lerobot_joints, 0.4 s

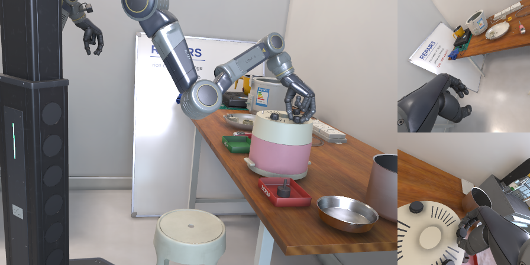R joints 76 40 -48 92 3 -93 48, 408 -571 210, 1 1 -100, 27 -96 -1, 18, tips 14 29 124, 24 63 125, 6 63 125, -10 43 56, -22 42 51. L joints 60 33 -30 127 41 -115 -3, 386 310 313, 0 0 -100, -100 9 0, 23, tips 15 -28 124, 24 -66 126, 7 -66 125, -10 -40 66, -22 -39 60. Torso joints 637. Base. Camera -731 -883 460, 83 48 -28, 52 -85 9
{"right_j1.pos": 75.8, "right_j2.pos": 39.7, "right_j3.pos": -48.1, "right_j4.pos": 91.5, "right_j5.pos": 3.2, "right_j6.pos": -92.6, "right_j7.pos": 47.6, "right_grip.pos": 19, "right_thumb_x.pos": 13.7, "right_thumb_y.pos": 29.4, "right_thumb_z.pos": 123.8, "right_index_x.pos": 23.8, "right_index_y.pos": 62.6, "right_index_z.pos": 125.1, "right_middle_x.pos": 5.7, "right_middle_y.pos": 63.0, "right_middle_z.pos": 125.3, "right_ring_x.pos": -10.1, "right_ring_y.pos": 43.1, "right_ring_z.pos": 55.9, "right_little_x.pos": -21.9, "right_little_y.pos": 41.7, "right_little_z.pos": 51.2, "left_j1.pos": 60.0, "left_j2.pos": 33.4, "left_j3.pos": -30.1, "left_j4.pos": 127.4, "left_j5.pos": 40.5, "left_j6.pos": -115.3, "left_j7.pos": -3.1, "left_grip.pos": 24, "left_thumb_x.pos": 15.4, "left_thumb_y.pos": -27.8, "left_thumb_z.pos": 124.2, "left_index_x.pos": 24.1, "left_index_y.pos": -66.3, "left_index_z.pos": 125.9, "left_middle_x.pos": 6.5, "left_middle_y.pos": -66.0, "left_middle_z.pos": 124.7, "left_ring_x.pos": -10.2, "left_ring_y.pos": -40.0, "left_ring_z.pos": 66.1, "left_little_x.pos": -21.7, "left_little_y.pos": -38.6, "left_little_z.pos": 59.8, "t1.pos": 637.5, "forward.pos": 0.0, "left.pos": 0.0, "turn_left.pos": 0.0}

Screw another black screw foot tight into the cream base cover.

{"right_j1.pos": 65.3, "right_j2.pos": 43.2, "right_j3.pos": -44.3, "right_j4.pos": 83.9, "right_j5.pos": -6.6, "right_j6.pos": -104.8, "right_j7.pos": 69.4, "right_grip.pos": 4, "right_thumb_x.pos": 17.8, "right_thumb_y.pos": 47.4, "right_thumb_z.pos": 118.3, "right_index_x.pos": 22.6, "right_index_y.pos": 53.2, "right_index_z.pos": 122.0, "right_middle_x.pos": 5.6, "right_middle_y.pos": 55.8, "right_middle_z.pos": 122.5, "right_ring_x.pos": -10.2, "right_ring_y.pos": 43.4, "right_ring_z.pos": 55.8, "right_little_x.pos": -21.3, "right_little_y.pos": 41.0, "right_little_z.pos": 51.6, "left_j1.pos": 60.1, "left_j2.pos": 33.4, "left_j3.pos": -30.1, "left_j4.pos": 127.5, "left_j5.pos": 40.6, "left_j6.pos": -115.4, "left_j7.pos": -3.1, "left_grip.pos": 24, "left_thumb_x.pos": 15.2, "left_thumb_y.pos": -27.6, "left_thumb_z.pos": 124.2, "left_index_x.pos": 24.1, "left_index_y.pos": -66.2, "left_index_z.pos": 125.9, "left_middle_x.pos": 6.6, "left_middle_y.pos": -66.1, "left_middle_z.pos": 124.7, "left_ring_x.pos": -10.2, "left_ring_y.pos": -39.9, "left_ring_z.pos": 66.0, "left_little_x.pos": -21.4, "left_little_y.pos": -38.6, "left_little_z.pos": 59.9, "t1.pos": 637.5, "forward.pos": 0.0, "left.pos": 0.0, "turn_left.pos": 0.0}
